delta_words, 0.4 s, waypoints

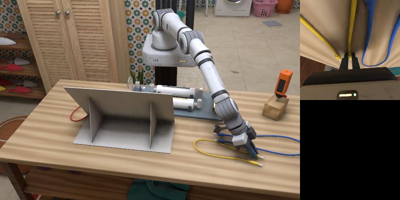R 383 782 707, 54 80 -25, 42 0 91, 11. Base. Camera 1597, -2 58 81, 100 3 0

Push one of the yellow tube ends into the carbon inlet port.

R left 55 up 123 away 56 tipaway 6 cw 2 tipleft 7 close 11 B500500500
